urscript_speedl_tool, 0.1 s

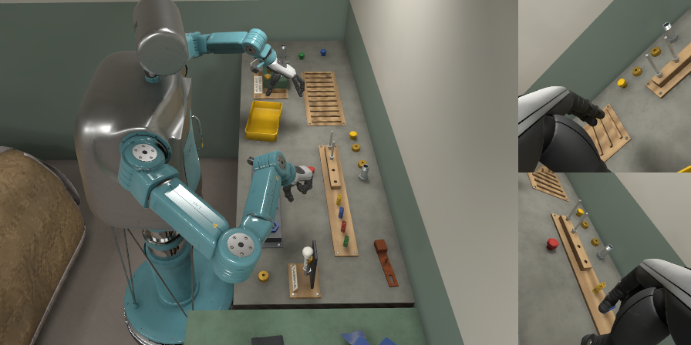R 104 997 908, 3 100 2, 82 -4 57, 20, tips 15 22 124, 15 70 126, 7 44 70. L 82 971 1379, 0 100 0, -100 0 -1, 96, tips 15 12 123, 21 -106 124, 4 -106 125. Base. Camera 1139, -1 71 71, 100 1 0

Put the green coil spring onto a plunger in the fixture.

speedl(in_tool([-0.205, 0.111, 0.041, -0.06, -0.08, 0.43]), a=5) # right
rq_move(204) # right
set_thumb([0.000, 0.000, 0.000]) # right
set_index([0.000, 0.000, 0.000]) # right
set_middle([-0.010, 0.000, 0.010]) # right
speedl(in_tool([0.000, 0.000, 0.000, 0.00, 0.00, 0.00]), a=5) # left
rq_move(0) # left
set_thumb([0.000, 0.000, 0.000]) # left
set_index([0.000, 0.000, 0.000]) # left
set_middle([0.000, 0.000, 0.000]) # left
set_base([0.000, 0.000, 0.00])
